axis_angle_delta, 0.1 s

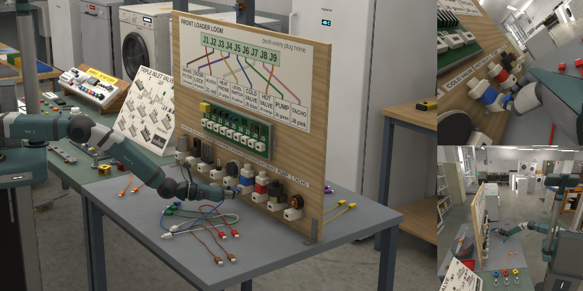R 282 830 78, -34 93 -16, 94 34 -2, 2, tips 15 36 124, 15 61 125, 7 45 63. Base. Camera 2342 233 995, -91 24 -33, 25 97 -1

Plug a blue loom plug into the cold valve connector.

position: -0.5 0.9 -0.1; rotation: 0.09 -0.18 0.98 0.4; gripper: 0.0; thumb: 0.5 3.5 -1.8; index: 0.7 -3.5 -1.8; middle: 0.0 0.0 0.0
base: 0.0 0.0 0.0
